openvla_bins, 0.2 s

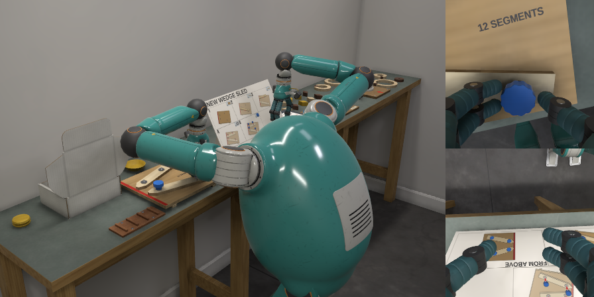R 238 -119 2022, 0 92 40, -65 31 -70, 49, tips 0 -34 146, 12 32 147, -12 32 147. L -89 78 1830, 0 92 40, 86 -20 47, 38, tips 0 28 146, 12 -27 147, -12 -27 146. Base. Camera 865, 0 -92 -40

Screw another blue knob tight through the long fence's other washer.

128 128 128 128 128 128 99 128 128 128 128 128 128 128 128 128 127 128 128 128 45 92 75 128 128 128 128 128 128 128 128 128 128 128 128
